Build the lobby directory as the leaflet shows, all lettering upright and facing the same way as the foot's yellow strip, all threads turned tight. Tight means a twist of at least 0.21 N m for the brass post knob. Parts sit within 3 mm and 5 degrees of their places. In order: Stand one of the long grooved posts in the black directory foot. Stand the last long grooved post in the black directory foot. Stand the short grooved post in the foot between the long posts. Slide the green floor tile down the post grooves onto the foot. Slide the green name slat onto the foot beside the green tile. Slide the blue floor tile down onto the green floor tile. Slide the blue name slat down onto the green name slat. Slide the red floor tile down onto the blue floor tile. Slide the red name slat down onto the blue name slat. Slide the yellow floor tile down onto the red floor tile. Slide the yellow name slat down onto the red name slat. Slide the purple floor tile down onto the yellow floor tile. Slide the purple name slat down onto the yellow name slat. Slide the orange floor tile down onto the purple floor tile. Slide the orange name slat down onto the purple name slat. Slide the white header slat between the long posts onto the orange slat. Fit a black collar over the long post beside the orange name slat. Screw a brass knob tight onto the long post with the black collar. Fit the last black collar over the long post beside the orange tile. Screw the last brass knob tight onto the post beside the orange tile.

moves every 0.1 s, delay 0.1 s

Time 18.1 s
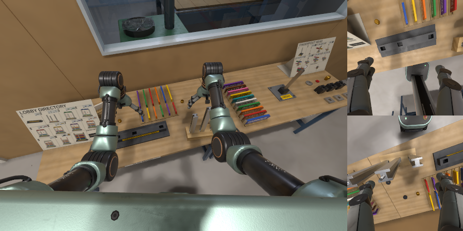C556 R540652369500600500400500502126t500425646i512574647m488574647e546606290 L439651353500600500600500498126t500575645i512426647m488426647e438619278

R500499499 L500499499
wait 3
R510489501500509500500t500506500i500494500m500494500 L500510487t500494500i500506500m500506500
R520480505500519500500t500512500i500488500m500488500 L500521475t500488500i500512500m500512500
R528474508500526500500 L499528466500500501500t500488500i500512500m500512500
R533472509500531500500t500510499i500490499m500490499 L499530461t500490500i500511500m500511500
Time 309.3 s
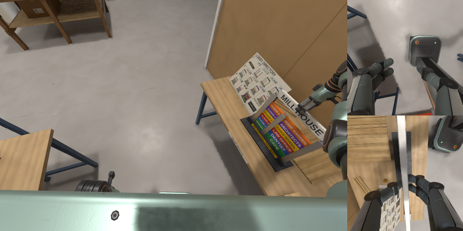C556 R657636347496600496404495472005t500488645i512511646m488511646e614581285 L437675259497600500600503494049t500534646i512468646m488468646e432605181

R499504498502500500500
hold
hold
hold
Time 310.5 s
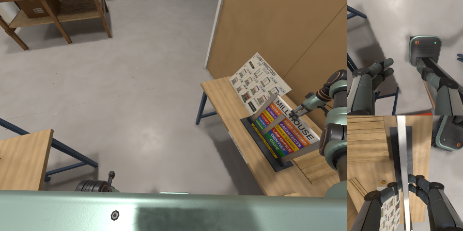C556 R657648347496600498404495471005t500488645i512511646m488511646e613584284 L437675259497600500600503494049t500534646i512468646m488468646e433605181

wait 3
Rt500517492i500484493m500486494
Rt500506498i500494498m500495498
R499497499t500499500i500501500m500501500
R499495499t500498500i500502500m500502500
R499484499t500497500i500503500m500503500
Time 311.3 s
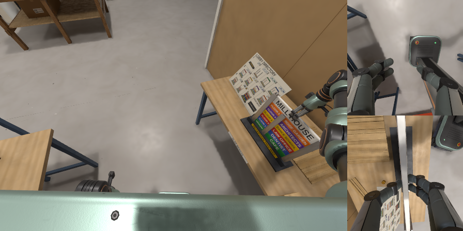C556 R658647347496600498404495471009t500486645i512513647m488513647e613584284 L437675259497600500600503494049t500534646i512468646m488468646e433605181

R499471499t500496499i500504499m500504499
R499465498t500492500i500508500m500508500
R498468498m500507500
R498480499
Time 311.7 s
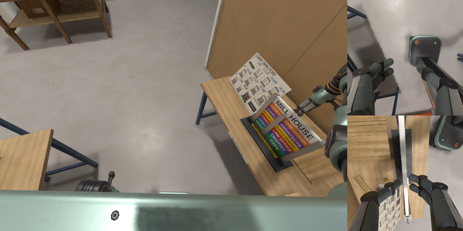C556 R658636347496600499404496471020t500481645i512518646m488518646e615583282 L437675259497600500600503494049t500534646i512468646m488468646e433605181

hold
hold
R499499499
hold
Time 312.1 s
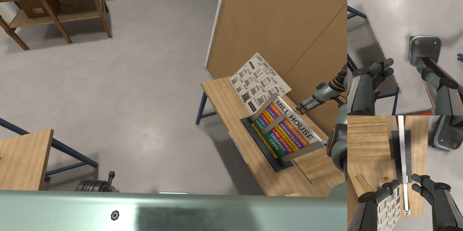C556 R657633347496600499404495471027t500478645i512521647m488521646e616582282 L437675259497600500600503494049t500534646i512468646m488468646e433605181

Rt500492503i500508502m500508503
Rt500478505i500524504m500523505
Rt500462504i500539503m500541503
Rt500458499i500541499m500543498
Rt500469496i500530496m500531496
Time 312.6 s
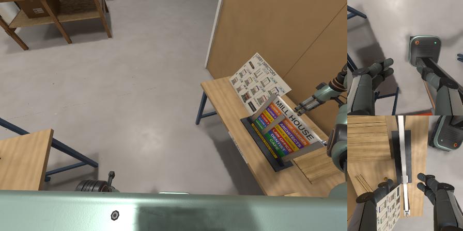C556 R658633347496600499404495471052t500465649i512534650m488534650e616582282 L437675259497600500600503494049t500534646i512468646m488468646e433605181

Rt500480495i500519496m500518496
Ri500509497
Rm500503499
R497499497500502500500t500503499i500497499m500496499
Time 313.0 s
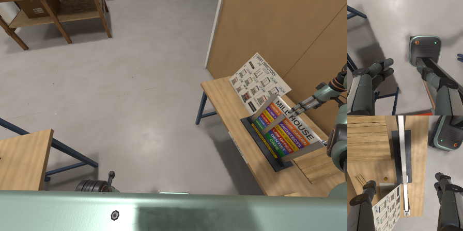C556 R657633347496600499404495471126t500426646i512573647m488574647e616582282 L437675259497600500600503494049t500534646i512468646m488468646e433605181

R488501490500509500500t500512500i500489500m500488500
R478504482500516499500i500488500
R470509474500522499500t500511499i500489499m500490499
R467514468500526499500t500507499i500489499m500490499
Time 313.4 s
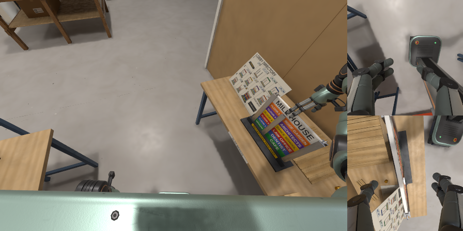C556 R653634343496600499401496484112t500434646i512564647m488564647e618588274 L437675259497600500600503494049t500534646i512468646m488468646e433605181

R471524464500528500500t500506500i500489500m500490500
R479533464500528501500t500505500i500487500m500488500
R490541465500526501500t500506500i500487497m500488499
R500544468500522500500t500507500i500488493m500489496
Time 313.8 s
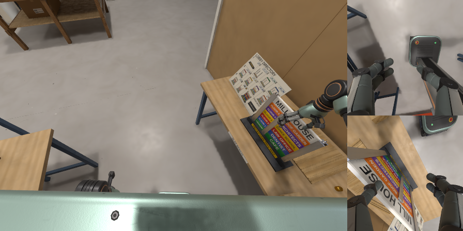C556 R641645329498600500403498525092t500442646i512551647m488553647e625592252 L437675260497600500600503494049t500534646i512468646m488468646e433605181

R505546470500520500500t500508500i500487487m500488490
R506547470500519500500t500509500i500489487m500487485
R507547470500519500500t500509496i500496493
R506546470500519499500t500510492i500497495m500496493
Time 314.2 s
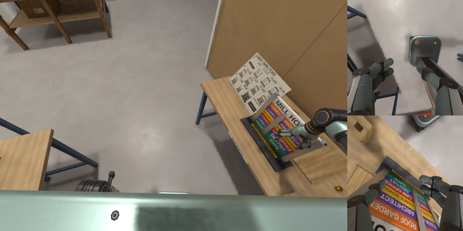C556 R643666316499600500416498554067t500451646i512534635m488536638e627592239 L437675260497600500600503494049t500534646i512468646m488468646e433605181

R505547470499518499500t500509489i500499498m500499498
R505546469499517499500t500511487
R504545468500514499500t500509496i500498499m500497499
R502545466500510499500t500497504i500499500m500500499
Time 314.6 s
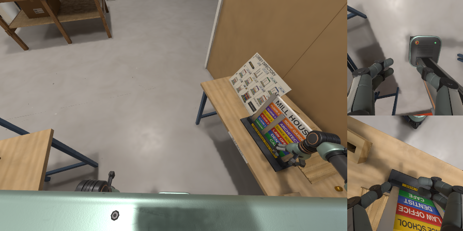C556 R646687303499600500434500575050t500464635i512531631m488532631e623598233 L437675260497600500600503494049t500534646i512468646m488468646e433605181

R500539470500505500500t500498502i500501500
R499531474500502500500t500501496i500499500m500499500
R498519483500501499500t500508495i500495499m500495499
R499507493t500502496i500501500m500500501
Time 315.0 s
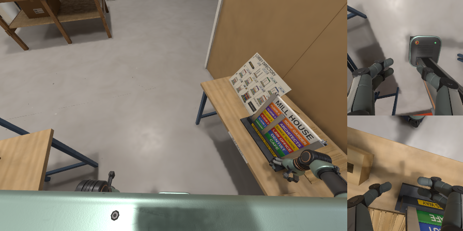C556 R646704290499600500442500582048t500465635i512531630m488531630e617604229 L437675260497600500600503494049t500534646i512468646m488468646e433605181

R499500499i500501500m500501500
Rt500498498
hold
Rt500500499
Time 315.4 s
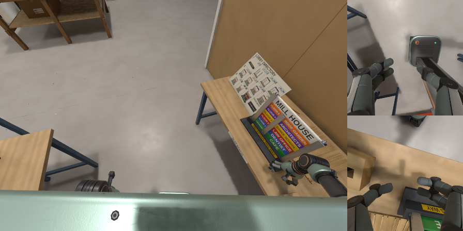C556 R646706288500600500442500582045t500468630i512530630m488530630e617604228 L437675260497600500600503494049t500534646i512468646m488468646e433605181

R499499501
hold
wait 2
B499499499
B496491492
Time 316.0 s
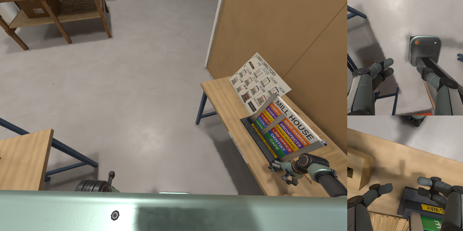C556 R646706288500600500442500582045t500468630i512530630m488531630e617605228 L437675260497600500600503494049t500534646i512468646m488468646e433605181

R500499500 B492479481
B488466469
B484455459
B481448453
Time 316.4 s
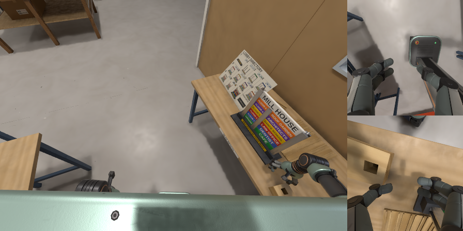C556 R648705288501600499442501582045t500468630i512530630m488531630e620605228 L438675259498600500600502494049t500534646i512468646m488468646e436605180

B480444450
B479443448
B480448451
B483454456
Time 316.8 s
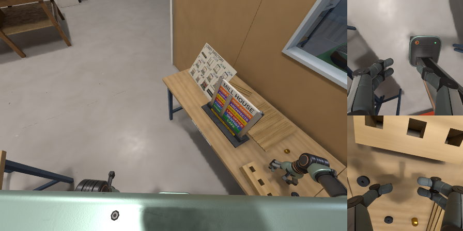C556 R646707288500600500442500582045t500468630i512530630m488531630e615605228 L436675259497600500600503494049t500534646i512468646m488468646e432605181

B487463465
B490473475
B495486488
hold
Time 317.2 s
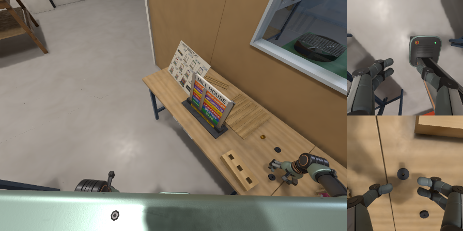C556 R645707289500600500442500582045t500468630i512530630m488531630e615604229 L436675260496600500600504494049t500534646i512468646m488468646e430605182

hold
hold
hold
hold
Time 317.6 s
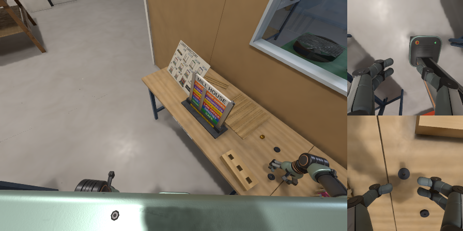C556 R647706288500600500442501582045t500468630i512530630m488531630e618604228 L437675259497600500600503494049t500534646i512468646m488468646e433605181

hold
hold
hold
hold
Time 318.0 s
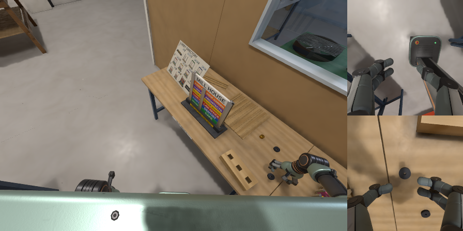C556 R646707288500600500442500582045t500468630i512530630m488531630e616605229 L437675260497600500600503494049t500534646i512468646m488468646e432605182

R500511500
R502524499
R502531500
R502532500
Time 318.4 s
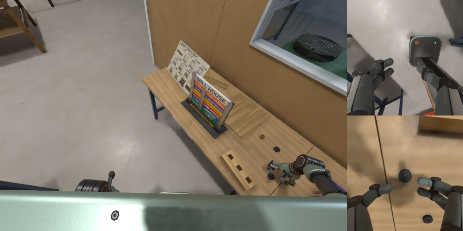C556 R647713288500600500442500582045t500468630i512530630m488531630e613608232 L437675260497600500600503494049t500534646i512468646m488468646e433605181

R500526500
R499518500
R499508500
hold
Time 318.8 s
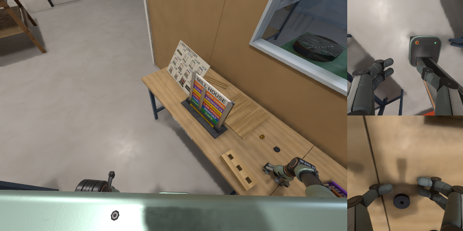C556 R647724288500600500442500582045t500468630i512530630m488531630e607613243 L437675259497600500600503494049t500534646i512468646m488468646e433605181

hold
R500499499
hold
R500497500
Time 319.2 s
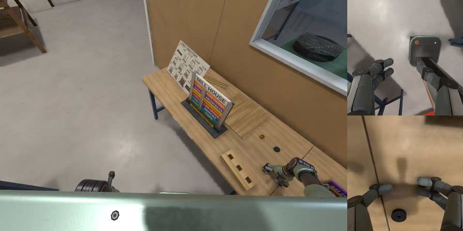C556 R647724288500600500442500582045t500468630i512530630m488531630e607613244 L437675260497600500600503494049t500534646i512468646m488468646e433605181

R499494500
R502487501501500499500
R506476502
R516473506502500496500
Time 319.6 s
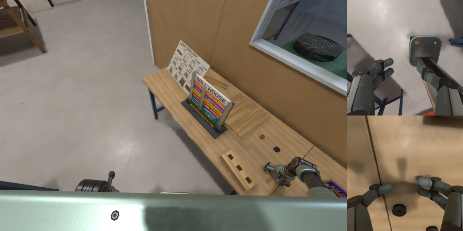C556 R648720288501600500442500582045t500468630i512530630m488531630e608613241 L437675259497600500600503494049t500534646i512468646m488468646e433605181

R532479513505500491500
R540487517506500490500
R537494516506500491500
R525498511504500493500
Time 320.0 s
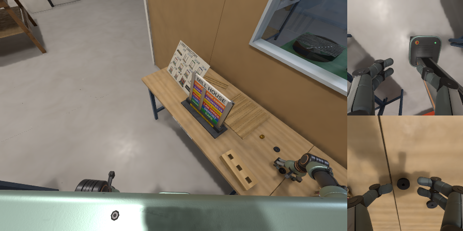C556 R662713294512599507442501582045t500468630i512530630m488531630e613609240 L437675260497600500600503494049t500534646i512468646m488468646e433605182

R510499504
hold
hold
hold
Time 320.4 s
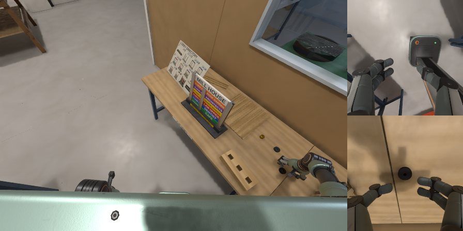C556 R667713296517598509442502582045t500468630i512530630m488531630e613608244 L437675260497600500600503494049t500534646i512468646m488468646e433605181

R487499497499500502500
R474499493497500505500
R464499489495500508500
R459499488495500509500
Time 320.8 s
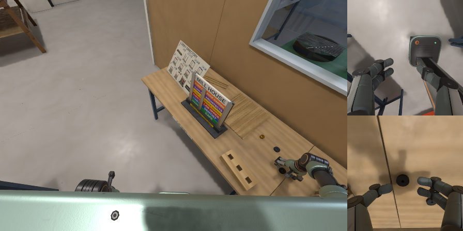C556 R662713295513599507442502582045t500468630i512530630m488531630e613609240 L437675259497600500600503494049t500534646i512468646m488468646e433605181

R462499489496500508500
R469499491496500507500
R482499495497500505500
hold
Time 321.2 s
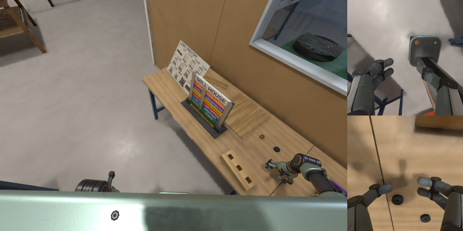C556 R645713290501600500442501582045t500468630i512530630m488531630e612609233 L437675260497600500600503494049t500534646i512468646m488468646e433605182

hold
hold
hold
R499498500
B501496500
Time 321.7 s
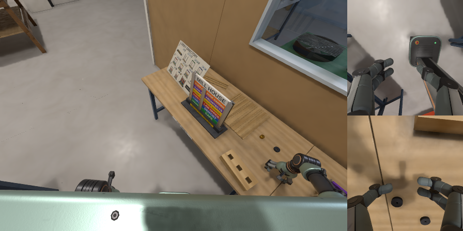C556 R645713290500600500442500582045t500468630i512530630m488531630e612609233 L437675260497600500600503494049t500534646i512468646m488468646e433605181

B505484500
B509469500
B512458500
B513456500
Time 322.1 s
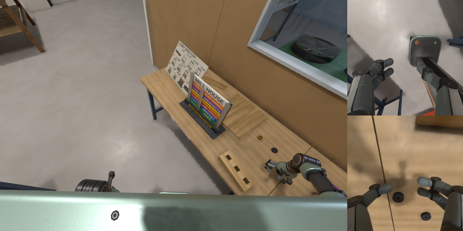C556 R646711290501600500442501582045t500468630i512530630m488531630e616609234 L438675260498600500600502494049t500534646i512468646m488468646e436605182

B512461500
B508474500
hold
hold
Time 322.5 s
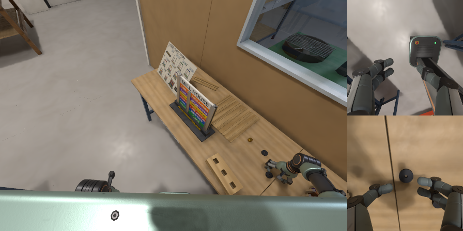C556 R642714289499600499442500582045t500468630i512530630m488531630e608609232 L435674259496600500600504494049t500534646i512468646m488468646e429605180

hold
hold
hold
hold
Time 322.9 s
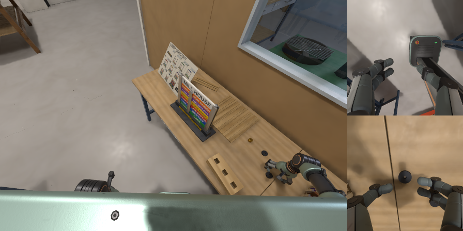C556 R646711290501600500442501582045t500468630i512530630m488531630e615609233 L438675260497600500600503493049t500534646i512468646m488468646e434605182

hold
hold
hold
hold
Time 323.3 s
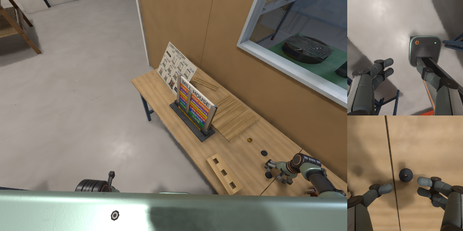C556 R644713290500600500442500582045t500468630i512530630m488531630e611609233 L436675259497600500600503494049t500534646i512468646m488468646e432605181

R500513500
R501527501
R499528501
R498521500
